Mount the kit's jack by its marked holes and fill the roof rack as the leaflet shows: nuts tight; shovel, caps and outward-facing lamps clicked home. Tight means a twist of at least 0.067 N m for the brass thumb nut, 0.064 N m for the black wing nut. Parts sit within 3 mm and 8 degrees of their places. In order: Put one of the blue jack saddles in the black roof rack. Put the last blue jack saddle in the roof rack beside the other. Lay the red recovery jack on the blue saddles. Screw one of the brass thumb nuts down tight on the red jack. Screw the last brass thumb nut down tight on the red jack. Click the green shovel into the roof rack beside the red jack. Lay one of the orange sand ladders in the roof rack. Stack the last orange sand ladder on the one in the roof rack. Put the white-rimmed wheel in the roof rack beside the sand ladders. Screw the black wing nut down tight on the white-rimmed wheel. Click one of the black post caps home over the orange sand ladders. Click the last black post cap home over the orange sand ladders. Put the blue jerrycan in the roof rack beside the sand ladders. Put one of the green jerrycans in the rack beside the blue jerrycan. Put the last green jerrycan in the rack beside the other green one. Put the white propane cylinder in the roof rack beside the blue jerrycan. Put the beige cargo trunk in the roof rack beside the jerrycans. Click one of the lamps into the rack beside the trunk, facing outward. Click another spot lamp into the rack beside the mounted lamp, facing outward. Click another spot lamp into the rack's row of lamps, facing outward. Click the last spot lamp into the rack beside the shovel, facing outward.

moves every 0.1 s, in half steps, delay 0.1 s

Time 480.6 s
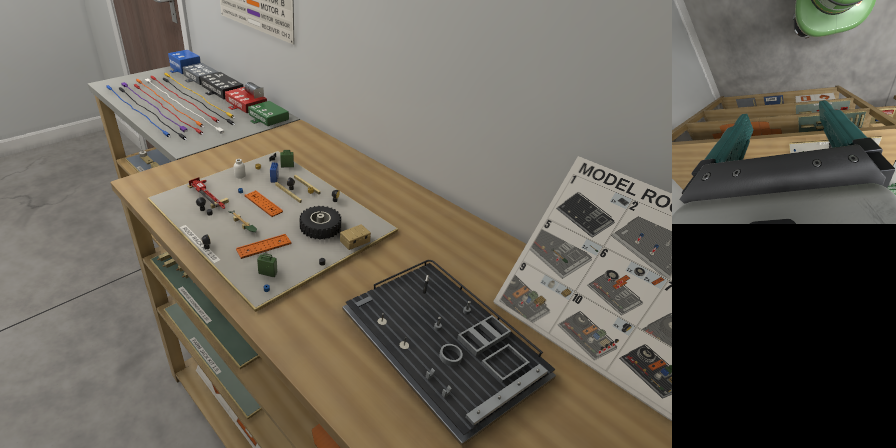C536 R402584343500600500427500568094e322546319

hold
R500496500
R500484500e500484500
R500468500e500466500
R500454500e500454500
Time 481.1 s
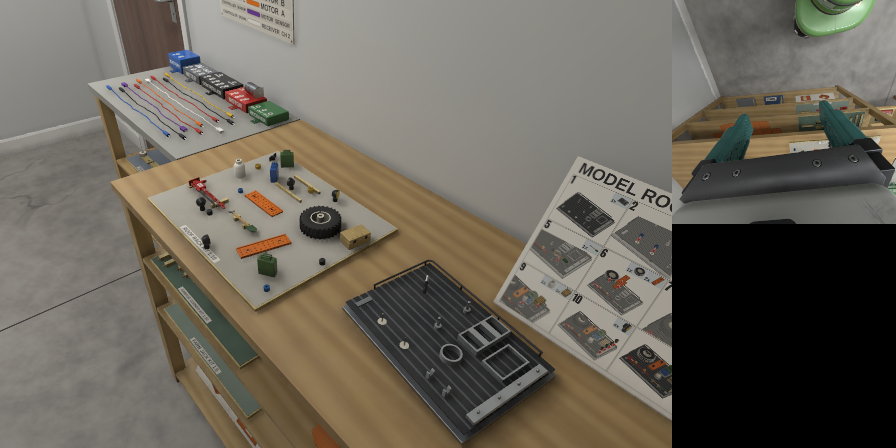C536 R402581343500600500427500568094e322545319

R500446500e502452501
R500446500e502454501
R500454500e500458500
R500458500e500458500
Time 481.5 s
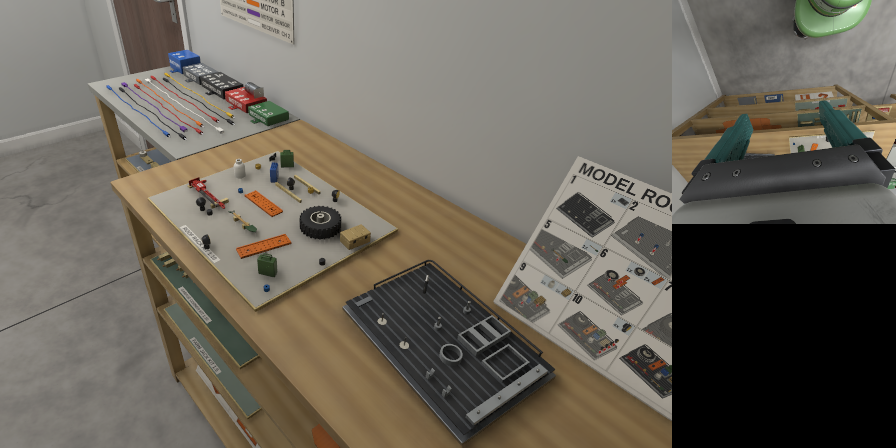C536 R402570343500600500427500568094e323535319

R500460500e500458500
R500458500e500458500
R500458500e500458500
R500462500e498460499
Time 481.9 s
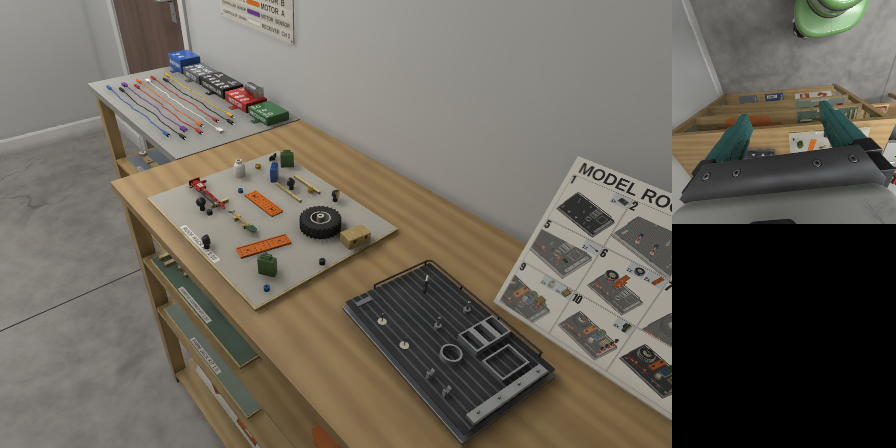C536 R402562343500600500427500568094e323526319

R500472500e497466497
hold
hold
hold
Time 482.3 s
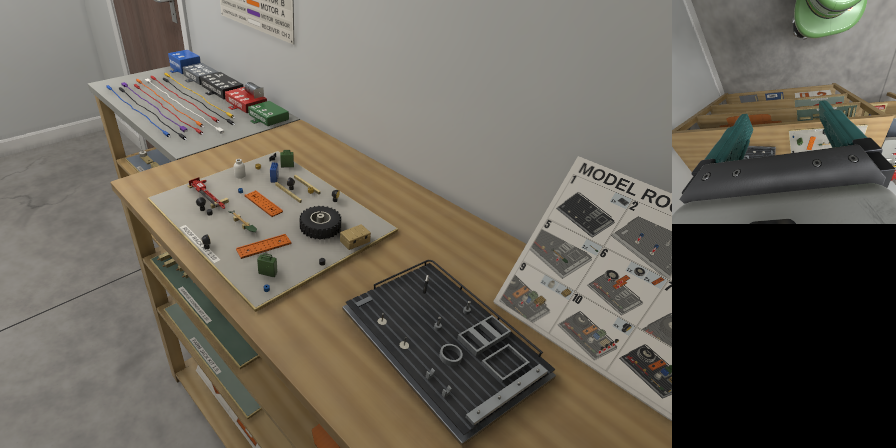C536 R402557343500600500427500568094e322519319

hold
hold
hold
B501498500
B504492499
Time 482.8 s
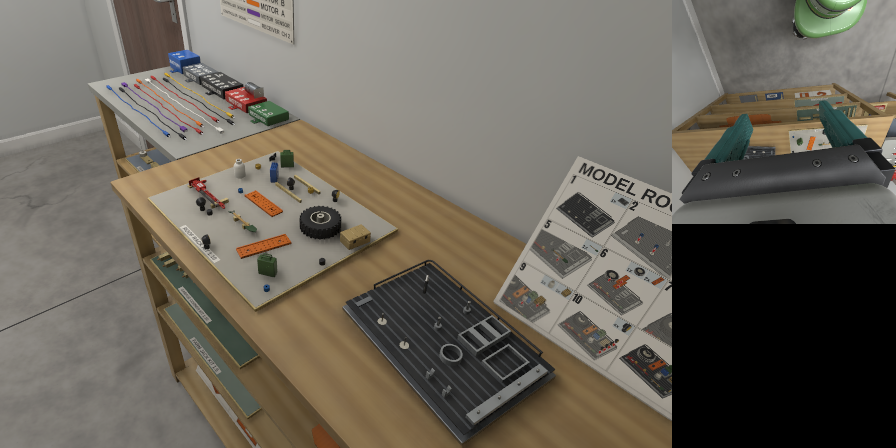C536 R402557343500600500427500568094e322519319

B508485498
B512477497
B516469497
B520462496
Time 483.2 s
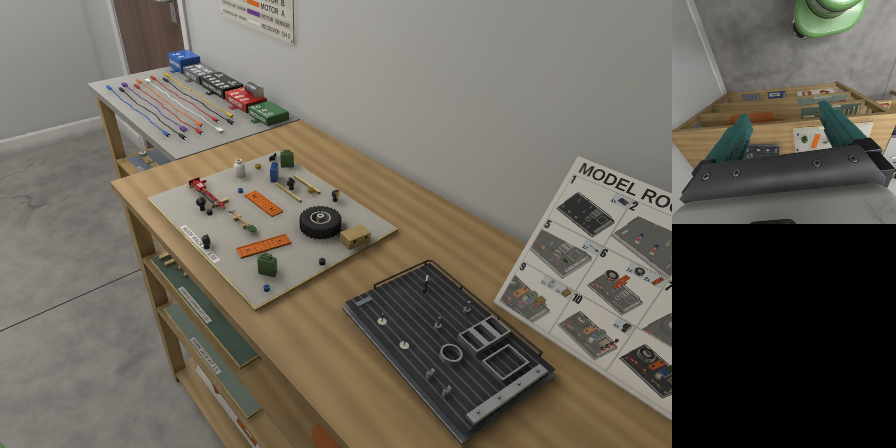C536 R411557339500600500427500569094e329519317

B523456495
B525450494
B528446494
B530443494
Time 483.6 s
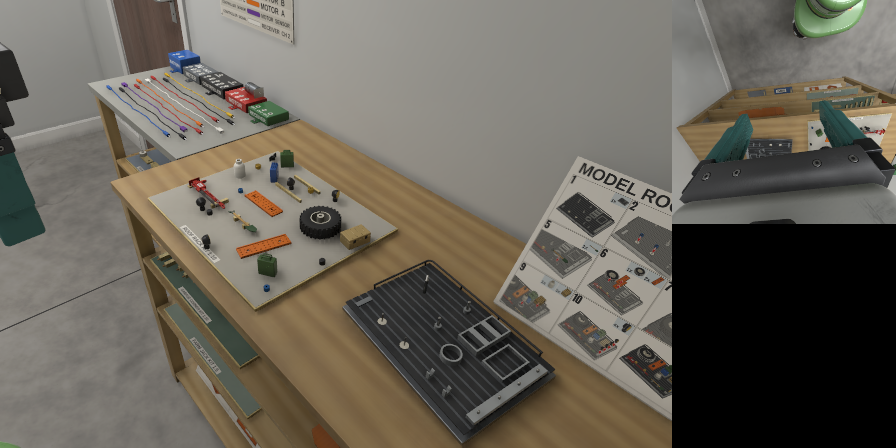C536 R433557330500600500429500570094e350519310

B531440493
B531439493
B531440493
B530442493
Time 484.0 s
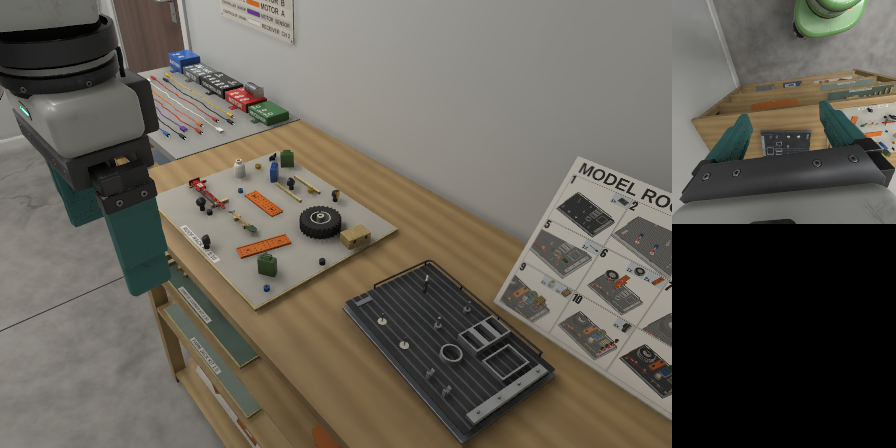C536 R462557319500600500430500571094e377519300

B528444493
B527448494
B525453495
B521458495
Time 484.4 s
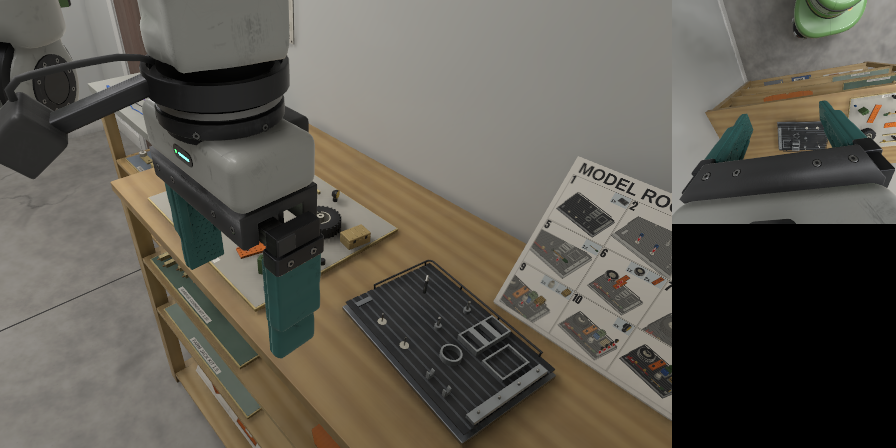C536 R487557308500600500431500573094e403519290

B518465496
R497498500 B514473497
B510481498
B506489499
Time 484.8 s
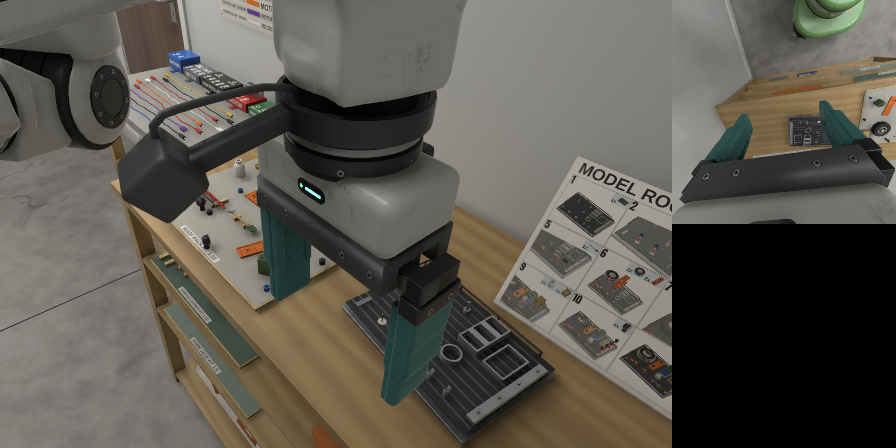C536 R502557301500600500432500574094e419519284

hold
hold
hold
hold
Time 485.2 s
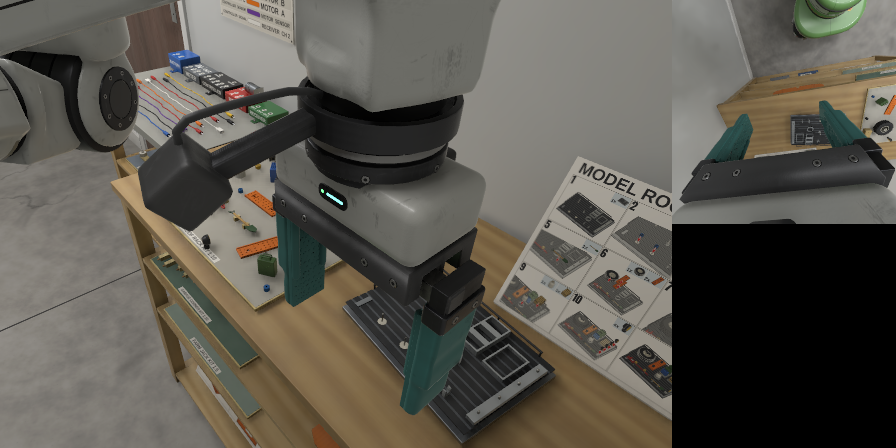C536 R503557300500600500432500574094e422519282

R513504530500500500460
R530510566500498500460
R545514601499496502460e567478506
R550518619499496502500e586470511
